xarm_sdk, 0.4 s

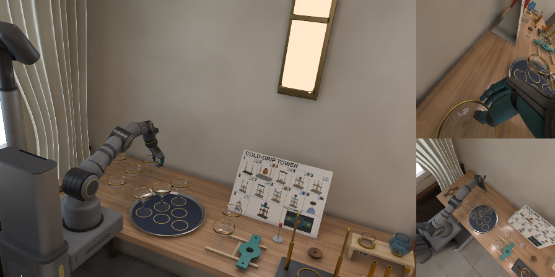R 658 62 99, 28 35 -89, -11 -91 -39, 20, tips 13 23 104, 18 56 105, 3 56 105. Base. Camera -781 -857 977, 84 37 -39, 43 -90 8
arm.set_servo_cartesian([658.0, 61.9, 98.6, -156.3, -12.7, -12.6])
arm.set_gripper_position(215)
arm.move_thumb(12.9, 22.8, 104.2)
arm.move_index(17.8, 55.8, 105.3)
arm.move_middle(3.1, 55.6, 104.9)
base.move(0.0, 0.0, 0.0)

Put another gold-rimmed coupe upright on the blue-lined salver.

arm.set_servo_cartesian([658.1, 63.4, 94.7, -156.1, -13.1, -12.7])
arm.set_gripper_position(187)
arm.move_thumb(12.9, 24.7, 104.1)
arm.move_index(17.8, 52.8, 105.3)
arm.move_middle(3.1, 53.6, 104.9)
base.move(0.1, 0.1, 0.0)
